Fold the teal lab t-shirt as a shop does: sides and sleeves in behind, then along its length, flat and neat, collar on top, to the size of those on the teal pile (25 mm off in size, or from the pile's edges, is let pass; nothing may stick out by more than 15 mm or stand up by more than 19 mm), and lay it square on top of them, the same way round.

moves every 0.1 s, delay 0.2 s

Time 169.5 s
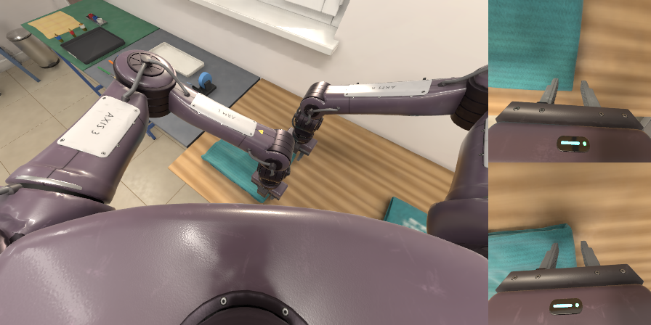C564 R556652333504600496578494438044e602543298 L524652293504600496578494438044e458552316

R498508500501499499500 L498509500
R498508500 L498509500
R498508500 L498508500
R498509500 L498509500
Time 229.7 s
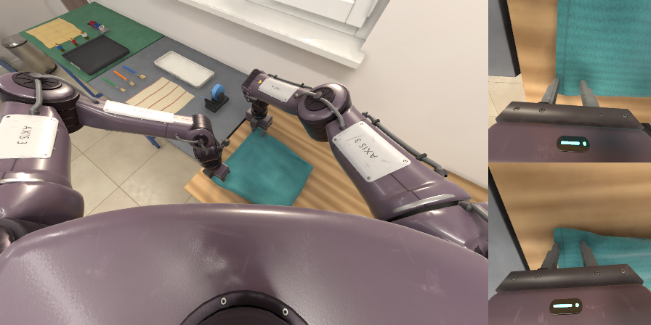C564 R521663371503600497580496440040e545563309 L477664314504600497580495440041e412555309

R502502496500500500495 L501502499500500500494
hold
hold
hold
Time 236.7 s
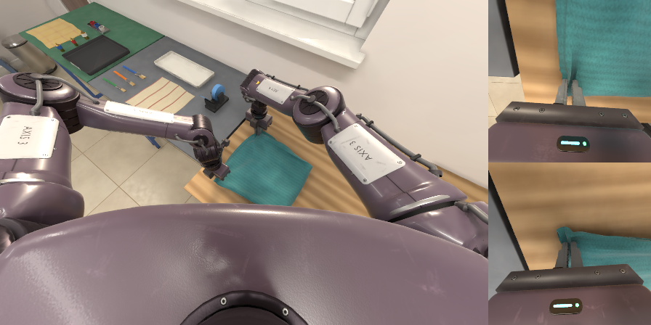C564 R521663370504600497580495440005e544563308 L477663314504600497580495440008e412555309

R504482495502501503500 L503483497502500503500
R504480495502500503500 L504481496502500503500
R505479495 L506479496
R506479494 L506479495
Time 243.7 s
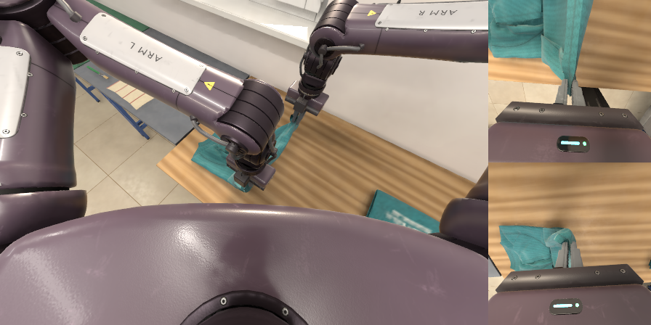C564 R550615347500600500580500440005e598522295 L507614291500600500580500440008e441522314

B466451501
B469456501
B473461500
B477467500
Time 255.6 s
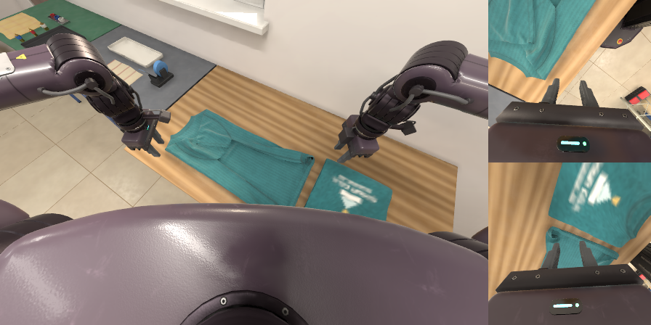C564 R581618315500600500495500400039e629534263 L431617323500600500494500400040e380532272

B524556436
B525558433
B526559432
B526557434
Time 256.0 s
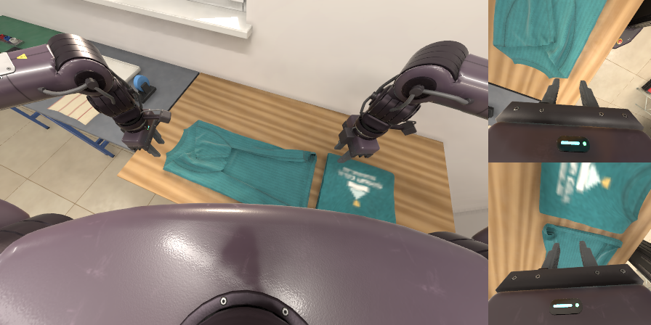C564 R582617315501600500495500400039e631534263 L432618323500600500494500400040e382532270

B524555437
B521550443
B519544450
B515536459
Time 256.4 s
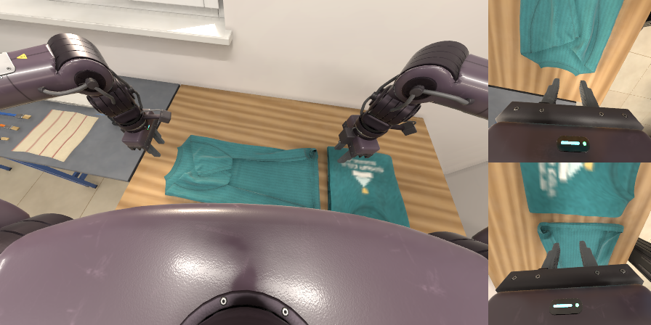C564 R582617314501600500495500400039e632534262 L432618323500600500494500400040e382531270

B511528468
R502500498 B507518480
L502498498500500500500 B503507491
hold
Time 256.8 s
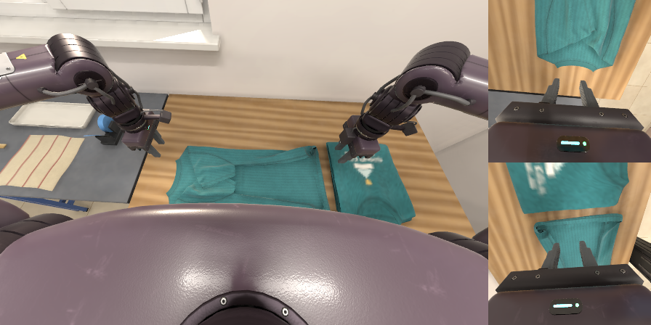C564 R583617314501600500495500400039e631534260 L433618322500600500494500400040e381531272

hold
hold
hold
hold
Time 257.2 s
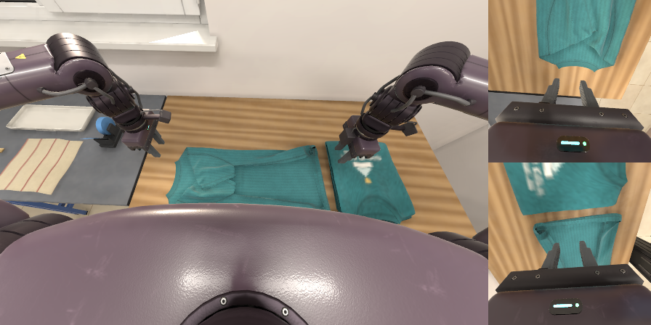C564 R582617314501600500495500400039e628534261 L432617322500600500494500400040e379532274

R498503498500500500506 L499503498500500500505
R498507497500500500518 L501507496500500500516
R497513495 L502513494
R495518495500501500531 L503517494500501500530
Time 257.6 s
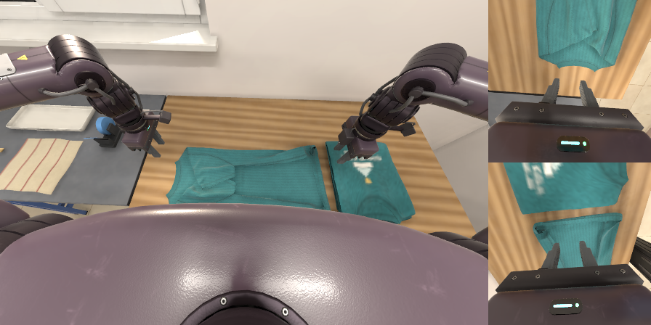C564 R582618314501600500495500400039e629534261 L432619322500600500494500400040e380532274

R493521495 L502521493
R493522495501500500517 L502523493501500500537
R494523495 L502523493
R494524495500501501514 L502523493500501500521
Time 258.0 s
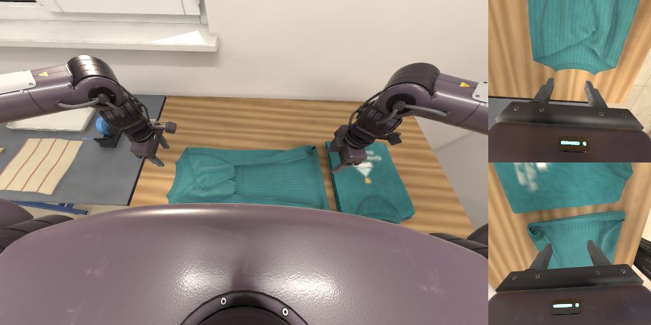C564 R579627312501600499494500400077e628536263 L433627320500600499494499400068e380534275

R495524496 L502524493e501511506
R496524497500501500513 L502524494500500500513e500516504
R496524496e495505511 L501524495e500515504
R496523497e497508508 L501523495e500513504
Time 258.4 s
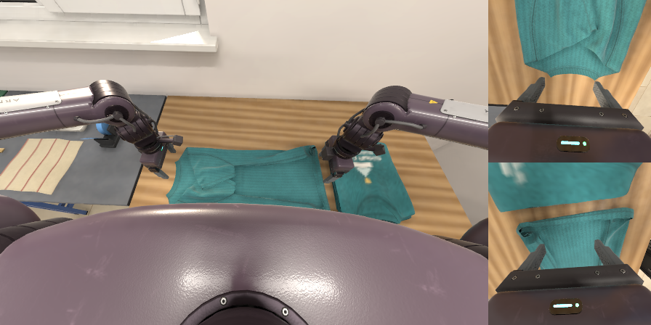C564 R577638311500600500493500400105e627539266 L434638317500600499493499400103e380538277

R496523498e498512507 L501523495
R497524497 L501524495
R498524498 L502524496e502513505
R497524498 L501524496e501514504
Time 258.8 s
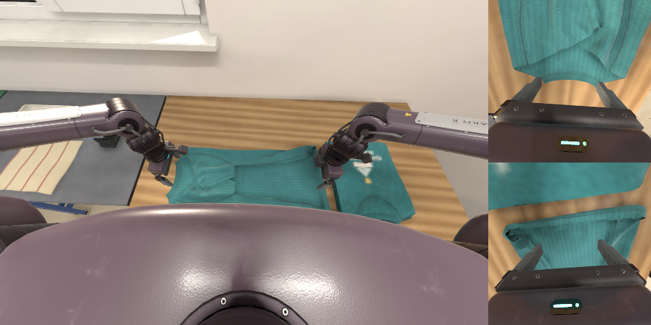C564 R575649310500600499493499400110e626543270 L435649315500600499493499400110e381544279

R497522498 L501522496
R498519499 L501519497501501500500
R499515499 L500514497
R500510499 L500509498
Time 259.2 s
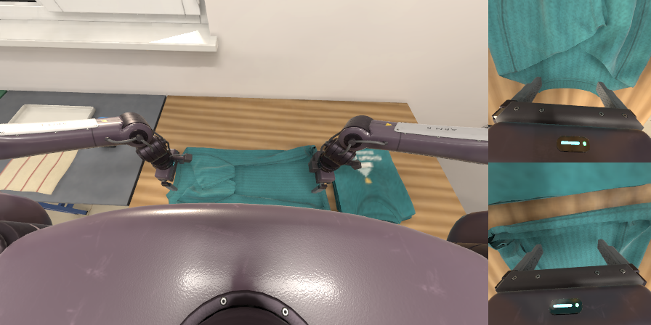C564 R574659310500600499493499400110e624548274 L435659314500600500493500400110e382549281

L501504499
R500500499
hold
hold
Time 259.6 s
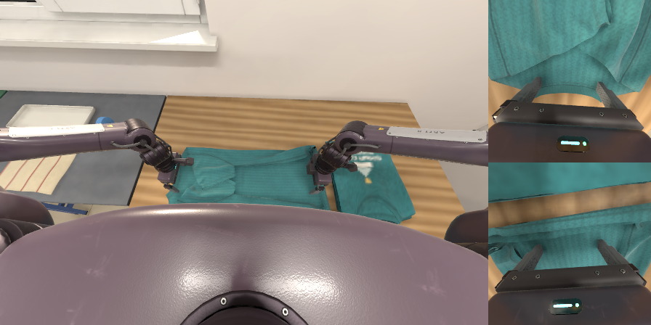C564 R574663310500600500493500400110e623550276 L435663314500600500492500400110e383551282

hold
hold
R501500500
hold
R501499499
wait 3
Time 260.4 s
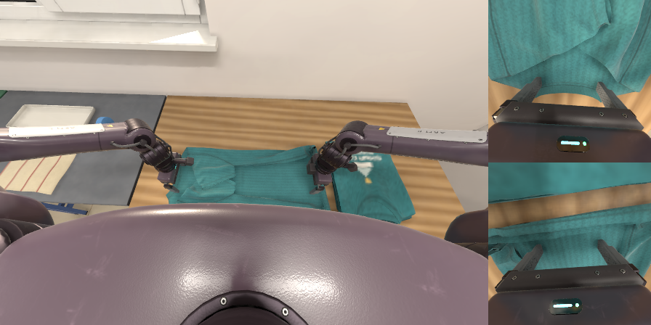C564 R574663310500600500493500400110e623550275 L435663314500600500492500400110e383551282

L501500500
L501501500
L500501499
hold
L500501499
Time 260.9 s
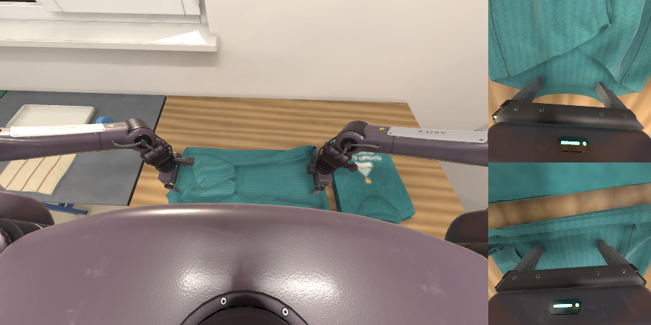C564 R574663310500600500493500400110e623550275 L435663314500600500492500400110e383551283

L500501499
hold
hold
L499500499
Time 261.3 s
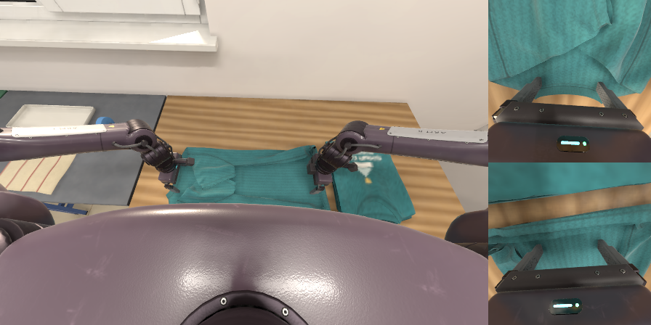C564 R574663310500600500493500400110e623550275 L435664314500600500492500400110e383551283

L497500500
L495500500
L494500501
L493500502
L492501502
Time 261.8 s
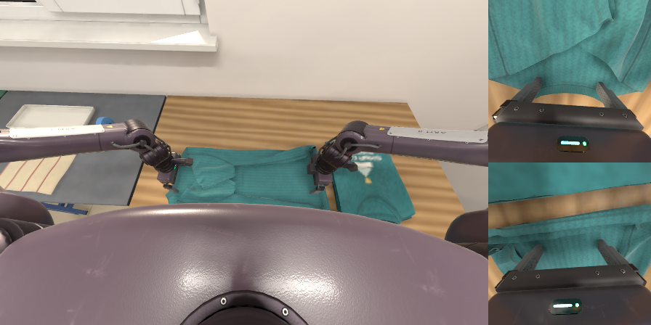C564 R574663310500600500493500400110e623550275 L434664314500600500492500400110e382551282

L491501502
L490501501
L490501502
L490501502
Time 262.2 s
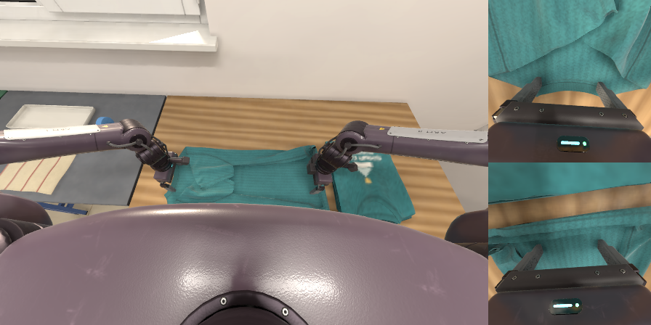C564 R574663310500600500493500400110e623550275 L430664315500600500492500400110e381551280

L489501502
L489501502
L490502502
L490501501
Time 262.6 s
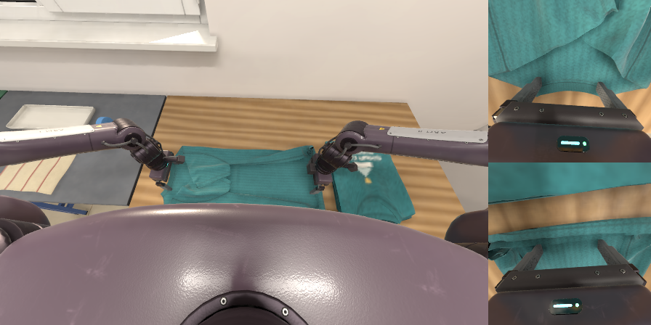C564 R574663310500600500493500400110e623550275 L426664317500600500492500400110e380551278

L489501501
L489502502
L489501502
L489501501
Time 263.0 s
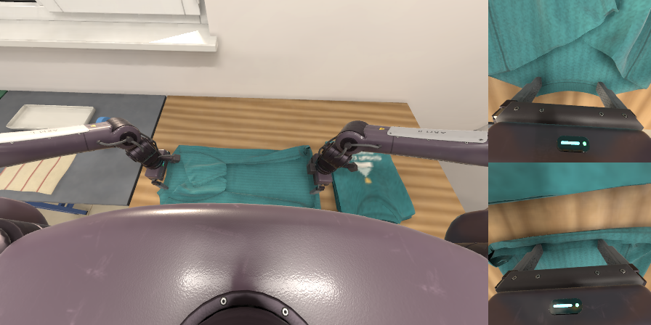C564 R574663310500600500493500400110e623550275 L422664318500600501492501400110e379551276

L489502501
L489502501
L489501501
L489501501
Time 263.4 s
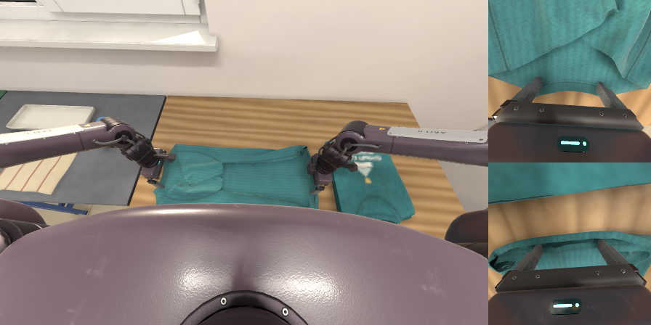C564 R574663310500600500493500400110e623550276 L418664319500600501492501400110e378550274

L490502502
L490502501
L491501501
L492501500
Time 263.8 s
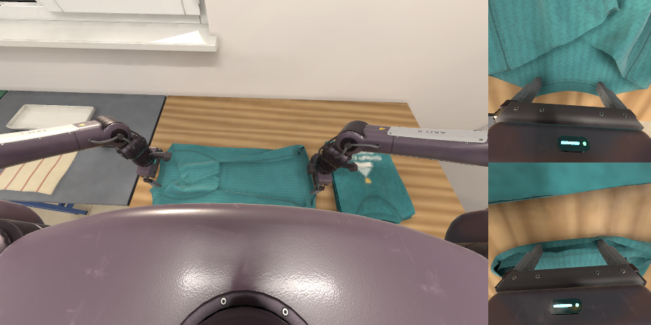C564 R574663310500600500493500400110e623550276 L414664321500600501492501400110e377550273

L494502500
L496501499
hold
L498502499
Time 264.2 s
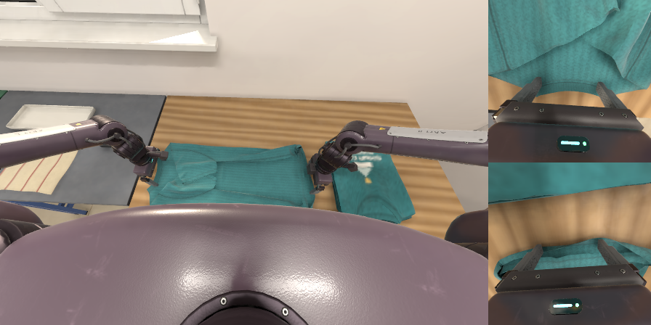C564 R574663310500600500493500400110e623550276 L411664321500600501492501400110e377550272

hold
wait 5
R503500499
R507499499501500500497
R510498499
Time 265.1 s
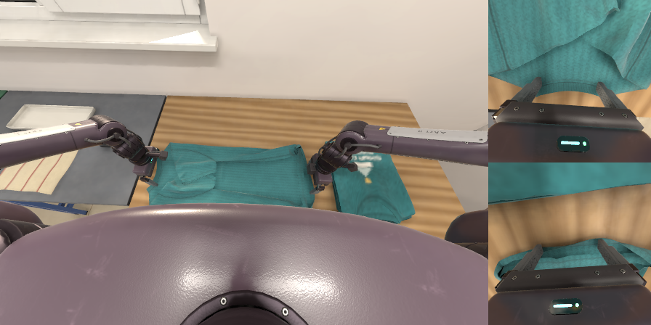C564 R574663310500600500493500400110e623550276 L411664322500600501492501400110e377550272

R511497499500500500490
R508491501
R504484504500500500490
R501478506500500500491
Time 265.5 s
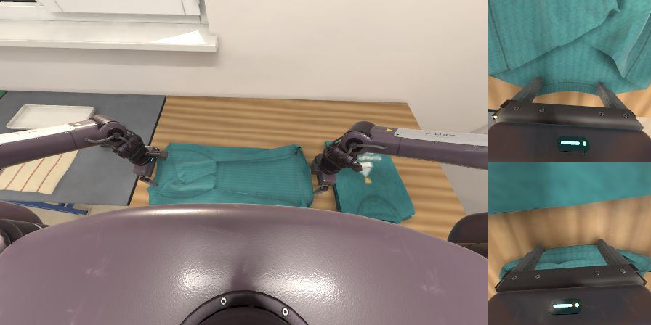C564 R578662310500600500493500400110e625549272 L411664322500600501492501400110e377550272

R500476507500500500482
R499480509
R496486511500500500490
R493489513
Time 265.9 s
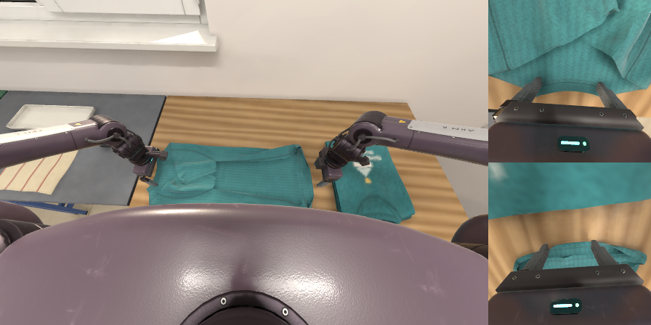C564 R579654312500600500493500400082e626546270 L411664322500600501492501400110e377550272

R489489515500500500491
R485490517
R483491518500500500491
R482492518
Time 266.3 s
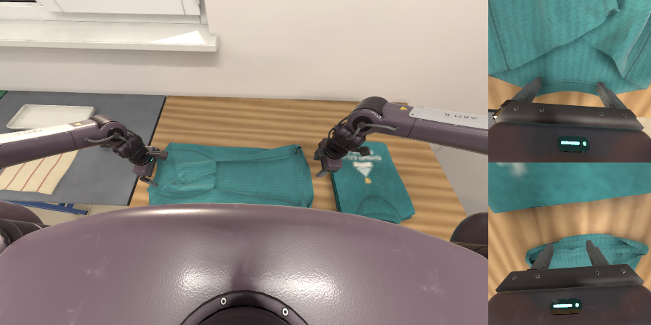C564 R576648318500600500493500400063e624545274 L411664322500600501492501400110e377550272

R481494518500500500491
R481496518
R483497517500500500494
R484498516
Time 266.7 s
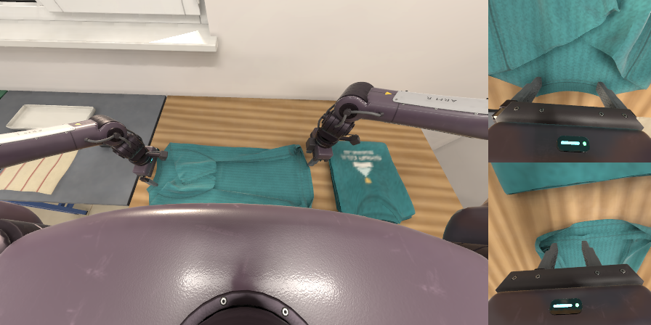C564 R569645327500600500493500400045e618544283 L411664321500600501492501400110e377550272

R484500515500500500494
R484501515
R484501515501500500494
R484502514e481500515
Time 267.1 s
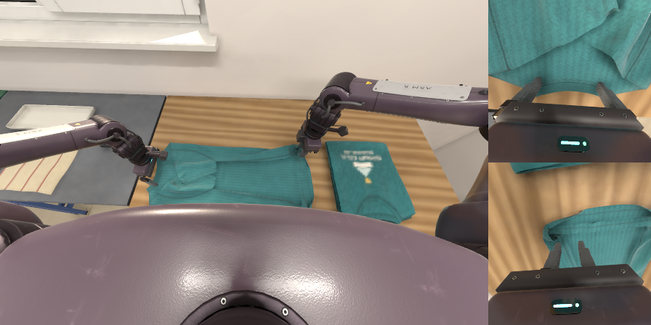C564 R561645335500600500493500400033e611544290 L411664321500600501492501400110e377550272

R485503513500500500497
R487503512
R488504509
R491503506
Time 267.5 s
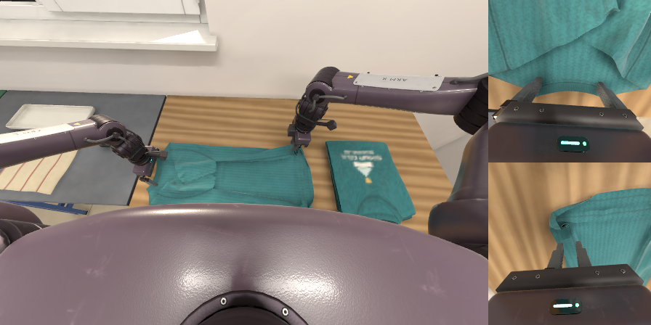C564 R554645341500600500493500400024e604544297 L411664321500600501492501400110e377550271

R495501504
R498500502
R499500500501500500497
R500500499501500500497
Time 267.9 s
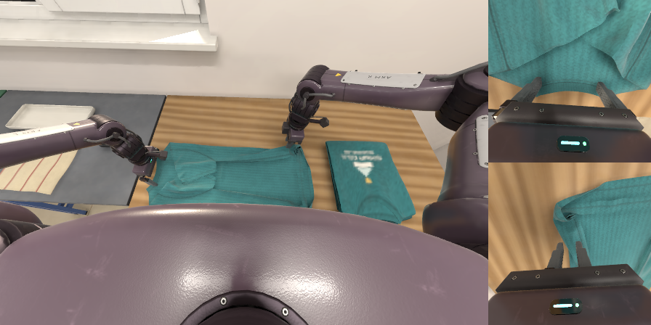C564 R551647345500600500493500400024e600545300 L411664321500600501492501400110e377550271

hold
hold
hold
hold
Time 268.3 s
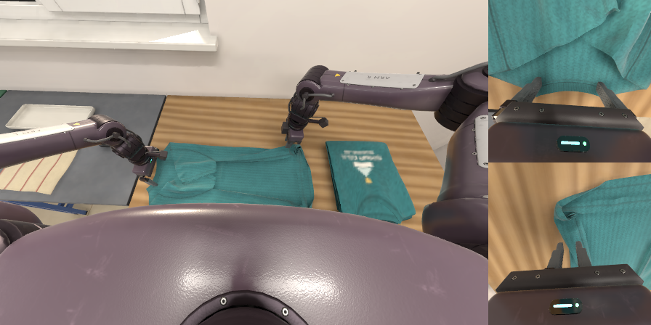C564 R550647345500600501493501400023e600545300 L411664321500600501492501400110e377550271

hold
hold
L500503498
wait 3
L500504498
hold
hold
R499502500
R499506500
R499510499499500500500
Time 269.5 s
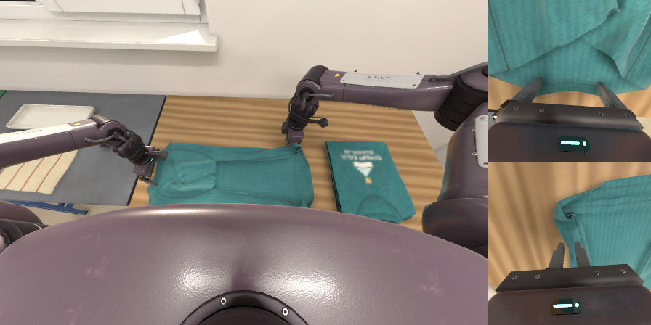C564 R550647345500600501493501400021e600545300 L411664322500600501492501400110e377550272

R499513499
R499513500
R499513500
R500513500 L499503498
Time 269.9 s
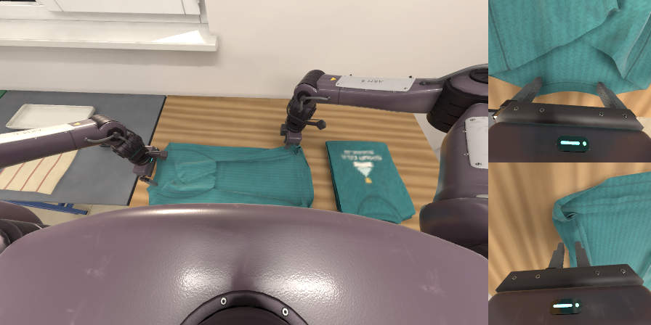C564 R550651345500600500493500400021e598548301 L411664321500600501492501400110e377550272

R501513500
R503513499
R504512499 L500504498
R505509499
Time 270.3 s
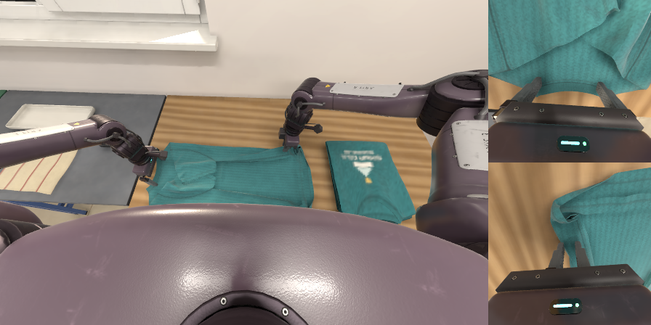C564 R550657345500600500492500400021e596551302 L411664321500600501492501400110e377550271

R505507500500500501497 L500503498
R504503500500500501496
R504501499500500500509
R505500499
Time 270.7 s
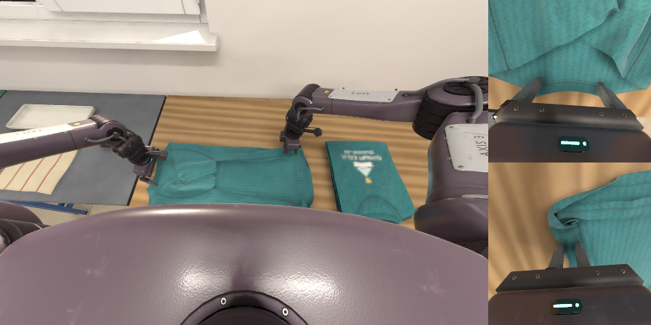C564 R552662346500600500493500400021e597553301 L411664321500600501492501400110e377550272

R507500499
R509500499
R510500499
R512500499e503495498
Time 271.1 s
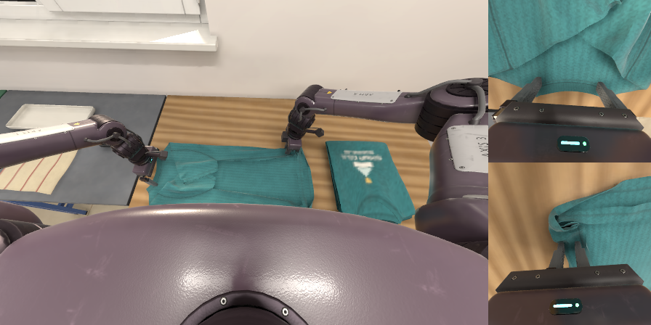C564 R554662345500600500493500400020e598554300 L411664321500600501492501400110e377550271

R513500499e504495497
R514500499 L500504498
R515500498
R515499499
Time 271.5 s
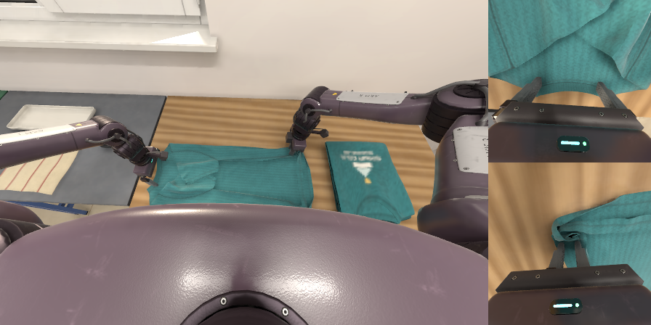C564 R559664345499600500493500400020e600553299 L411665321500600501492501400110e377550272

R516500499
R516500499
R516500499
R516500499
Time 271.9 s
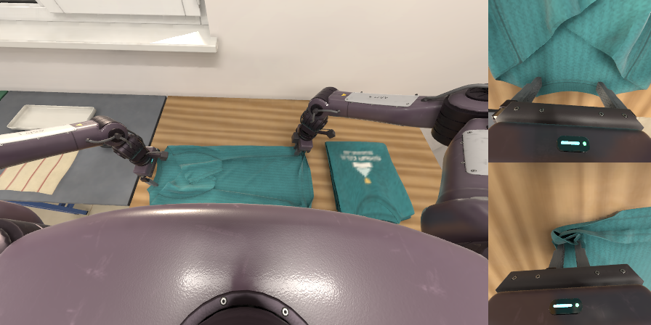C564 R565664345499600500493500400020e604553297 L411665322500600501492501400110e377550272

R516500498
R516500498
R517500498
R519500498
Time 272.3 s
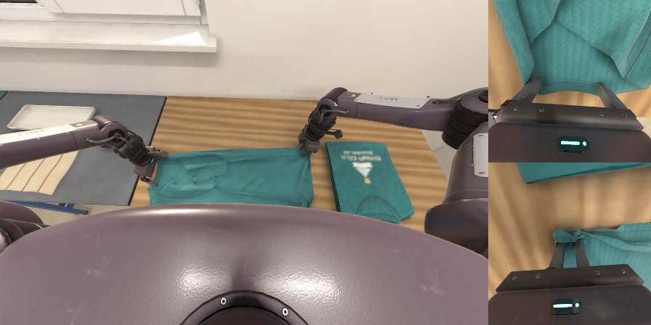C564 R572664345499600500493500400020e607552294 L411665322500600501492501400110e377550272

R520501498
R518501499
R515500499
R511499499
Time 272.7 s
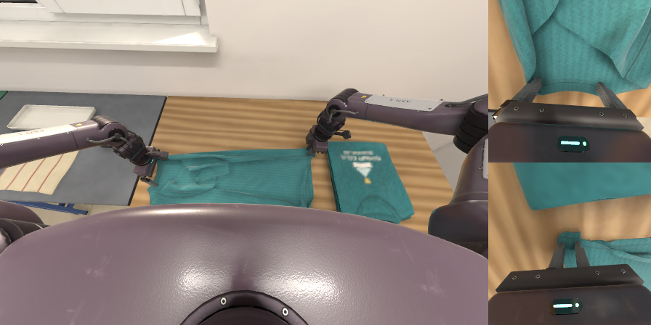C564 R580664344499600500493500400020e611552291 L411665322500600501492501400110e377550272

R508496499500500500503
R506490498
R504485497500500500505
R502483497e503488499
